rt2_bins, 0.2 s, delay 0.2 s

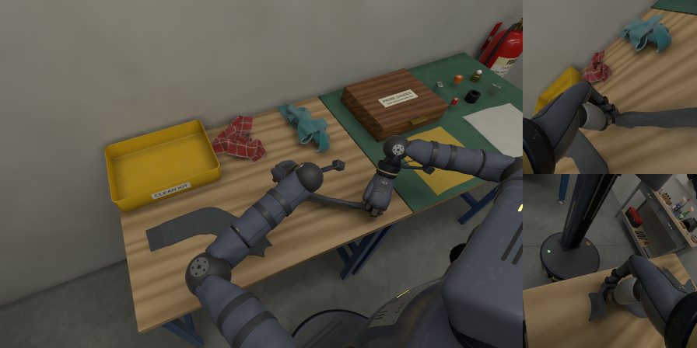R 338 -277 27, -1 1 -100, -52 86 1, 0, tips 14 35 126, 23 49 125, 8 49 127, -10 43 56, -22 42 51. L 538 -80 110, 2 -1 -100, -97 23 -2, 0, tips 14 -37 125, 23 -48 125, 5 -42 123, -10 -43 56, -22 -42 51. Base. Camera 163 277 875, 49 -33 -81, -58 -82 -1

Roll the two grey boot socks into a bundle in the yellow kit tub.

0 124 129 128 128 128 128 255 128 128 128 128 128 128 128 128 128 128 128 128 128 128 128 125 127 127 128 128 128 255 128 128 128 128 128 128 128 128 128 128 128 128 128 128 128 128 128 128
